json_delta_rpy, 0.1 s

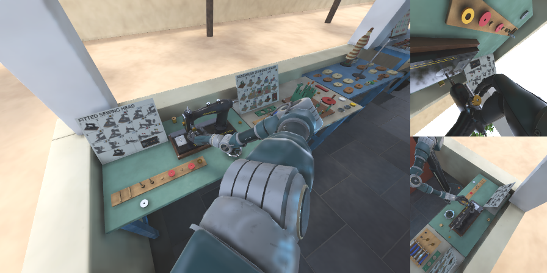R 443 -502 185, 86 -51 1, 47 78 -42, 34, tips 15 22 124, 23 71 125, 6 71 125, -10 40 64, -22 40 57. Base. Head -57 50. Camera 93 -71 796, 35 -53 -77, -84 -55 0

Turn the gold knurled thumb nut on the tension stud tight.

{"arm": {"rotation": {"roll": -5.1, "pitch": 3.2, "yaw": 0.1}}}
